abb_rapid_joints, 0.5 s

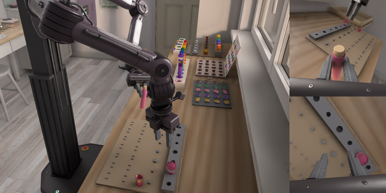R joints 90 53 -119 80 -55 8 61, 528 -349 106, 7 9 -99, 84 -54 1, 42. L joints 53 41 -125 103 36 -4 -117, 385 -28 94, 47 -82 -32, -82 -54 19, 22. Torso joints 794. Base. Camera 626 -1067 692, -19 85 -50, 98 22 0
T_ROB_R: MoveAbsJ [90.0,52.8,-119.3,79.6,-55.2,7.6,61.4], vmax, fine, tool0;
T_ROB_R: g_MoveTo 41.7;
T_ROB_L: MoveAbsJ [53.5,41.4,-124.9,103.0,35.9,-3.7,-117.1], vmax, fine, tool0;
T_ROB_L: g_MoveTo 21.7;
Set_torso [794.2];
Set_base [0.0,0.0,0.0];

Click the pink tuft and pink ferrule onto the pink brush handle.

T_ROB_R: MoveAbsJ [86.0,41.3,-123.3,55.0,-57.5,16.8,50.6], vmax, fine, tool0;
T_ROB_L: MoveAbsJ [51.6,40.3,-122.8,104.1,32.8,-12.8,-128.5], vmax, fine, tool0;
T_ROB_L: g_MoveTo 1.1;
Set_base [-0.1,0.0,0.0];
